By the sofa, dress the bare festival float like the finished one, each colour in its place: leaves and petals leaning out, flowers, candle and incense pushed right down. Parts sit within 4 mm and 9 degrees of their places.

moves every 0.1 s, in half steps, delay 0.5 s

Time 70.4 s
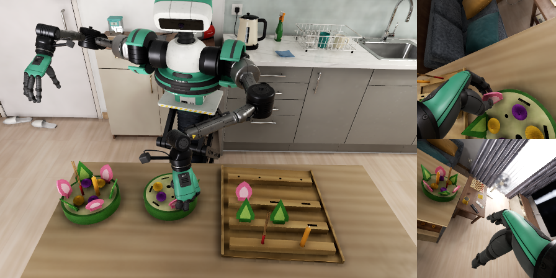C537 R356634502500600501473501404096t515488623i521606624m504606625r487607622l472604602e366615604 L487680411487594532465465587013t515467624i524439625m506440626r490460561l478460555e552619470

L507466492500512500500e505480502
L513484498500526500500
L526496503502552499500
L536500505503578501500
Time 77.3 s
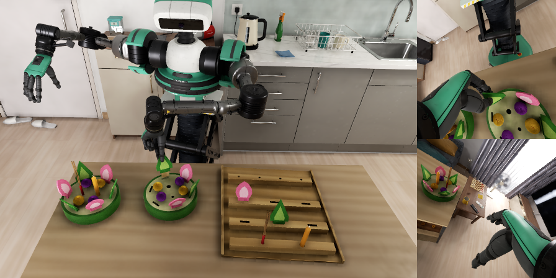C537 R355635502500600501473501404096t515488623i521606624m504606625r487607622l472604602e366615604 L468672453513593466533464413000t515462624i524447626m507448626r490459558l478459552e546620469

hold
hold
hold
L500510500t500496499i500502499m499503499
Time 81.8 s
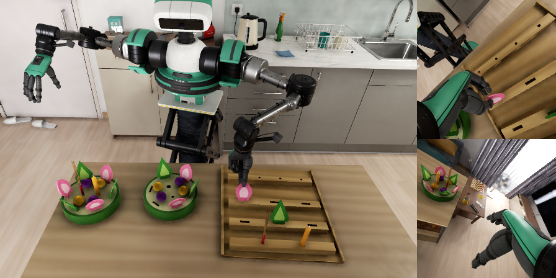C537 R356635501500600501473501404096t515488623i521606624m504606625r487607622l472604602e366615604 L541681433499588452497452412012t515466625i523439625m507440625r490460566l478461559e593621493

Lt500500499i500504500m500500499
L500498500t500500499i500504500
L500484500t500495499i500500499m499502499
L500464500t501489498i500501499m499505499r500500499l501500499
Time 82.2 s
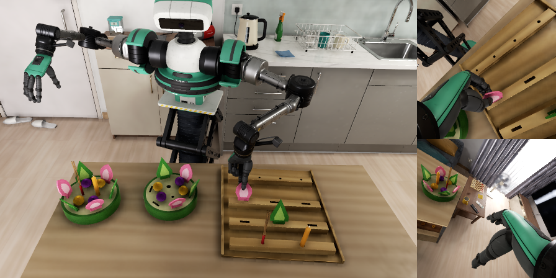C537 R356634502500600501473501404096t515488623i521606624m504606625r487607622l472604602e366615604 L541682432498588452497452412003t515462625i523443625m507445626r490460566l478461559e593621493

L496430502500498500500t501488497i499501499r500500497l501500497
L487404502500494500500t501490497i499503499m500505498
L465392501503484501500i499505498r500500497e477470476
L438394501503470501500t500492497m500506497r500500497l501500498e458468458
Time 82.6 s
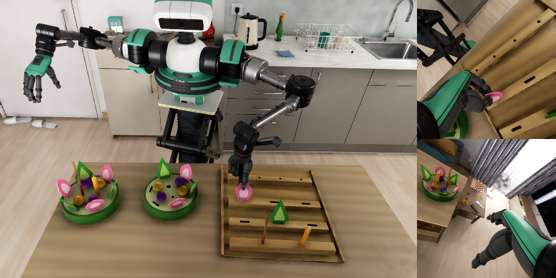C537 R356635501500600501473501404096t515488623i521606624m504606625r487607622l472604602e366615604 L541681432498588452497452412002t515463625i524446626m507445625r490460566l478461559e593621493

L405416501502456499500l501500498e442472448
L384446503503448501500e427482442
L375474503503442501500m499505498r500499497l500500498e420484445
L375492503504440503500
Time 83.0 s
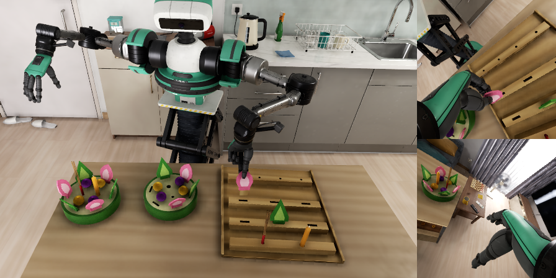C537 R356634502500600501473501404096t515488623i521606624m504606625r487607622l472604602e366615604 L538663432501588453502453412000t515460625i524444625m507446626r490460563l479461557e591616491

L375498503502440504500
L375502503502440504500i499503499r500499499l500499499
L374502501502440504500e409494468
L374502501502440504500e408490475
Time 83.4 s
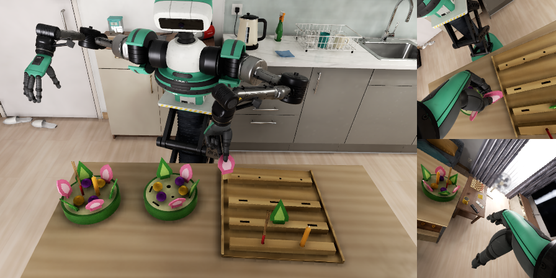C537 R355635502500600501473501404096t515488623i521606624m504606625r487607622l472604602e366615604 L516650433517589458533454417000t515461625i524445625m507446626r490460560l479461554e577612480

L376502500500440504500r500499499l500499499e407486483
L377504499500442504500
L385524500500446504500
L396550501500450504500
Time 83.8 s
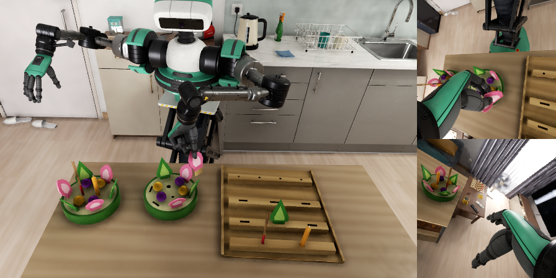C537 R356634502500600501473501404096t515488623i521606624m504606625r487607622l472604602e366615604 L491650434532590471565456438000t515461625i524445625m506446626r490459558l479460553e558610472

L424576499497462504500
L454592498497476504500
L480582496e488530499
L496556497
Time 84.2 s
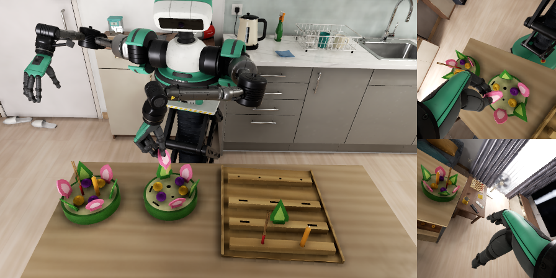C537 R356634502500600501473501404096t515488623i521606624m504606625r487607622l472604602e366615604 L465652434540591487586458470000t515461625i524445625m506446626r490458557l478459552e538609469

L502526499498500501500
hold
hold
L503502501501504502500
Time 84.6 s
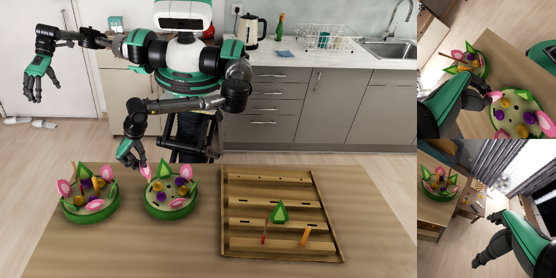C537 R355635501500600501473501404096t515488623i521606624m504606625r487607622l472604602e366615604 L454668435541591495590459487000t515461625i524445625m506446626r490458557l478459552e530616469

L506504499502510504500m500506497
L509506500500512504500
L507506501500510504500
L504508500501506502500
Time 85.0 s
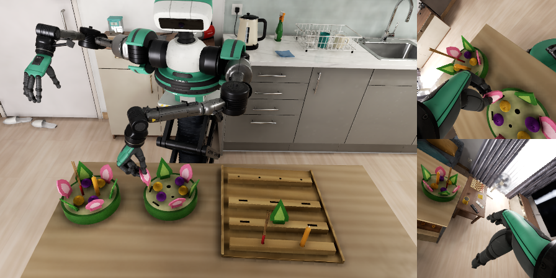C537 R355634502500600501473501404096t515488623i521606624m504606625r487607622l472604602e366615604 L454671434540591494590459488000t515461625i524445625m506446626r490458557l478459552e530617469

L502508499
L500510500
L500512500
L500510500
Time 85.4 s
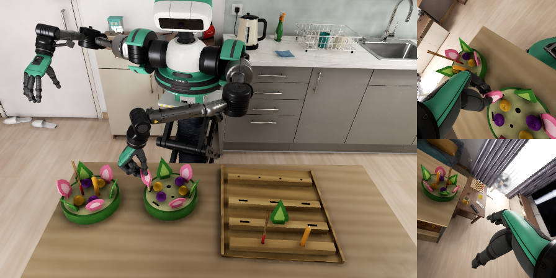C537 R356635501500600501473501404096t515488623i521606624m504606625r487607622l472604602e366615604 L455672434537592492590462481000t515461625i524445625m507447625r490458557l478459552e532618469

hold
hold
hold
L501508502t500496499i500502500m499503499
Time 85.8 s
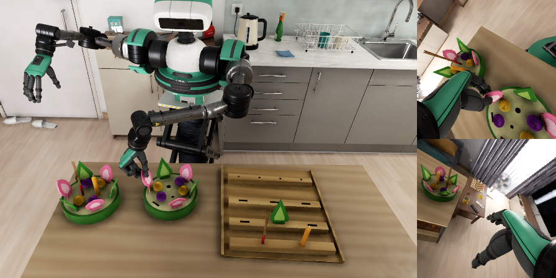C537 R355635502500600501473501404096t515488623i521606624m504606625r487607622l472604602e366615604 L455675434537592492590462480000t515461625i524445625m507447625r490458557l478459552e532619469

L501518502500502500500t501500500i500501500m500501500
L500522500t500501500i500499500m500499500
L500520500t500501500i500498500m500498500
L500512500t500502500i500497500m500497500
Lt500503500i500497500m500497500
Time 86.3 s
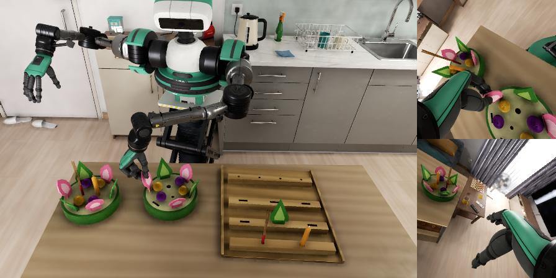C537 R355634502500600501473501404096t515488623i521606624m504606625r487607622l472604602e366615604 L455676434537592492590462480000t515461625i524445625m507447626r490458557l478459552e532620469

Lt500505500i500495500m500494500r500501502l500501502
Lt500504499i500497500r500501504l500500503
L500500500l500501504
L500498500l500501502
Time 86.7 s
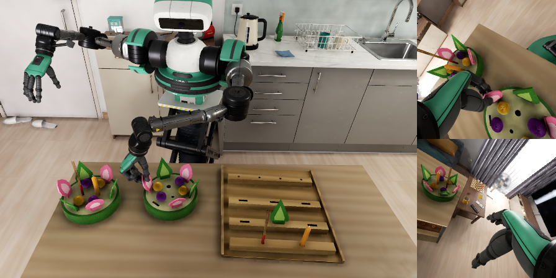C537 R355635501500600501473501404096t515488623i521606624m504606625r487607622l472604602e366615604 L455680434537592491590462479004t515463625i524443625m507444626r490458557l478459552e532622469

L494484501t500506500i500495500m499495500r500500502l500500502
L486464502r500500502l500500502
L484438503t500504500
L490422503499502498500i500498500r500500502
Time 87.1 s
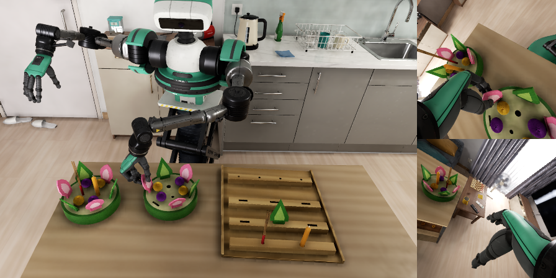C537 R356635502500600501473501404096t515488623i521606624m504606625r487607622l472604602e366615604 L455680434537592491590462479013t515467624i524439625m507439626r490459561l478459555e532622469

L509434500499506498500r500500502l501500501e502466499
L531458496502512499500e523476498
L570482488501522497500r500500502e554492496
L600494483499532498500r500501501l500501501e576502497
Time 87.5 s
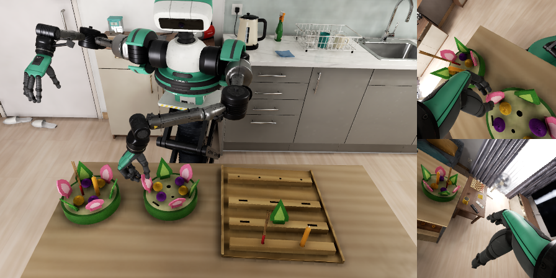C537 R355635501500600501473501404096t515488623i521606624m504606625r487607622l472604602e366615604 L453673435537592491590462479023t515472624i524435625m506434626r490459563l478460557e530619469

L621498479499540498500r500501501e589504501
L632500479498544496500e593504508
L636502479498546496500e591504514
L636500479500546496500e587502520
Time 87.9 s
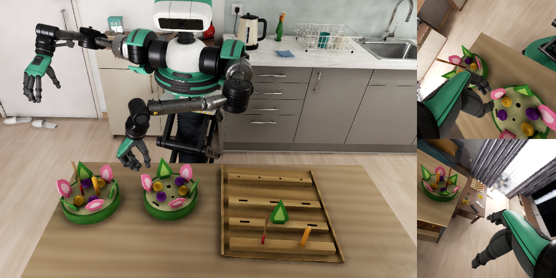C537 R355635502501600501473501404096t515488623i521606624m504606625r487607622l472604602e366616604 L459663434537592488587461471024t515472624i524434625m506434626r490459565l479460558e535614469

L636502479500546496500l501500501e583502524
L636500479498546496500
L638500478498546496500
L638500478498546496500
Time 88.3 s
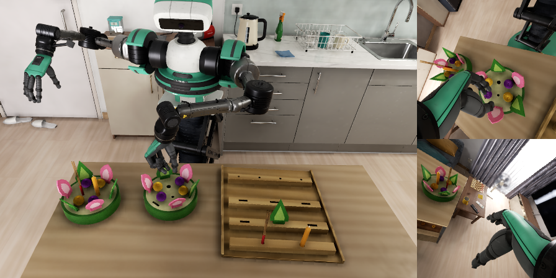C537 R356634501500600501473501404096t515488623i521606624m504606625r487607622l472604602e366615604 L486663429533591475574459447024t515472624i524434625m506434626r490460566l478461559e554615470

L637500476498546496500e562500537
L637500476496546497500e559494538
L639500475496546497500e556494542
L637504476498544496500
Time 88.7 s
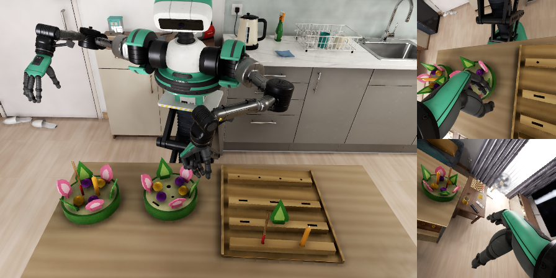C537 R355635501501600501473501404096t515488623i521606624m504606625r487607622l472604602e366615604 L514663424524590464552457426024t515472624i524434625m506434626r490460566l479461560e572616477

L629516478498542496500
L615530480497538499500
L584536486497528499500
L553532490499518498500
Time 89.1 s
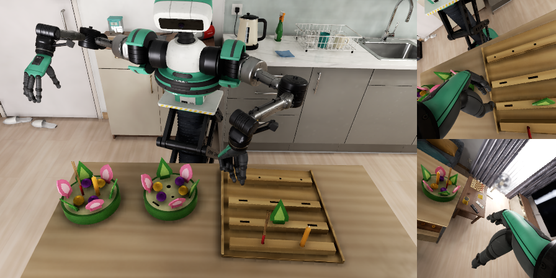C537 R356635502501600501473501404096t515488623i521606624m504606625r487607622l472604602e366615604 L542663419511589456524455414024t515472624i524434625m506434626r490460566l479461560e585615485

L524518495499510498500
hold
hold
hold
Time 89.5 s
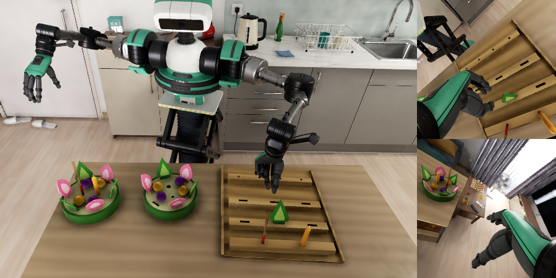C537 R356634502500600501473501404096t515488623i521606624m504606625r487607622l472604602e366616604 L565668415500588453501453412024t515472624i524434625m506434626r490460566l479461560e591617491

hold
hold
L497510495t500496500i500505500m500506499
L498522487498498501500
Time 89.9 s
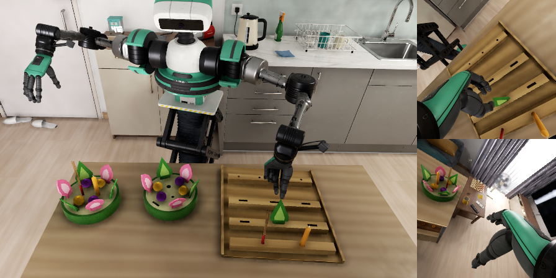C537 R355634502500600501473501404096t515488623i521606624m504606625r487607622l472604602e366616604 L568671414498588453496453412024t515472624i524434625m506434626r490460566l479461560e592618492

L499538480t500496500i500505500m500506500
L499544476t500496500i500505500m500505500
L499540479t500496500i500505500m500504500
L499528485i500505500m500505500
L501514493t500496500i500506500m500505500
Lt499496500i500506500m500505500
